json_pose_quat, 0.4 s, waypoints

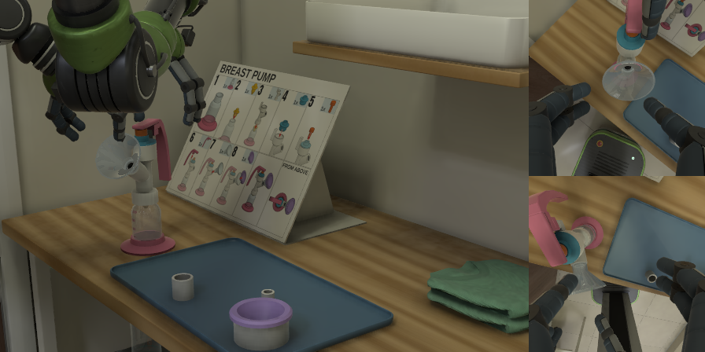R 537 59 1050, 2 -5 -100, 14 -99 6, 88, tips 0 -54 146, 12 52 146, -12 52 147. L 438 115 1034, 52 21 -83, 30 -95 -5, 59, tips 0 39 145, 12 -37 147, -12 -38 146. Base. Camera -460 -938 1334, 75 60 -27, 62 -79 -2
{"right": {"position": [0.537, 0.059, 1.050], "rotation": [0.028, 0.997, 0.069, 0.008], "gripper": 0.088, "thumb": [0.000, -0.054, 0.146], "index": [0.012, 0.052, 0.146], "middle": [-0.012, 0.052, 0.147]}, "left": {"position": [0.438, 0.115, 1.034], "rotation": [0.067, -0.946, -0.139, -0.286], "gripper": 0.059, "thumb": [0.000, 0.039, 0.145], "index": [0.012, -0.037, 0.147], "middle": [-0.012, -0.038, 0.146]}, "base": [0.000, 0.000, 0.000]}

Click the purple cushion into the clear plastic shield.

{"right": {"position": [0.475, -0.079, 0.970], "rotation": [0.046, 0.996, -0.079, 0.021], "gripper": 0.089}, "left": {"position": [0.544, 0.131, 1.048], "rotation": [-0.001, -0.991, -0.136, -0.002], "gripper": 0.060, "thumb": [0.000, 0.040, 0.145], "index": [0.012, -0.038, 0.147]}}
